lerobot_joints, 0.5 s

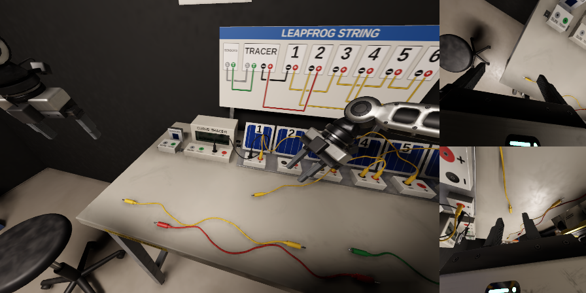R joints 103 61 -111 96 127 -69 93, 440 -225 107, -8 52 -85, -94 -33 -11, 40. L joints 122 70 -107 96 95 -88 25, 470 390 219, 26 0 -97, 0 -100 0, 110. Torso joints 427. Base. Head 0 37. Camera 127 0 435, 80 0 -60, 0 -100 0
{"right_j1.pos": 103.2, "right_j2.pos": 60.9, "right_j3.pos": -110.6, "right_j4.pos": 95.7, "right_j5.pos": 126.5, "right_j6.pos": -69.2, "right_j7.pos": 93.4, "right_grip.pos": 36, "left_j1.pos": 121.6, "left_j2.pos": 70.0, "left_j3.pos": -106.9, "left_j4.pos": 96.3, "left_j5.pos": 95.5, "left_j6.pos": -88.2, "left_j7.pos": 25.1, "left_grip.pos": 100, "t1.pos": 427.1, "forward.pos": 0.0, "left.pos": 0.0, "turn_left.pos": 0.0, "pan.pos": 0.0, "tilt.pos": 36.9}

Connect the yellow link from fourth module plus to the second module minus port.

{"right_j1.pos": 91.3, "right_j2.pos": 56.3, "right_j3.pos": -108.2, "right_j4.pos": 91.2, "right_j5.pos": 137.7, "right_j6.pos": -61.2, "right_j7.pos": 94.5, "right_grip.pos": 40, "left_j1.pos": 121.6, "left_j2.pos": 70.1, "left_j3.pos": -106.9, "left_j4.pos": 96.3, "left_j5.pos": 95.5, "left_j6.pos": -88.2, "left_j7.pos": 25.1, "left_grip.pos": 100, "t1.pos": 427.1, "forward.pos": 0.0, "left.pos": 0.0, "turn_left.pos": 0.0, "pan.pos": 0.0, "tilt.pos": 36.9}
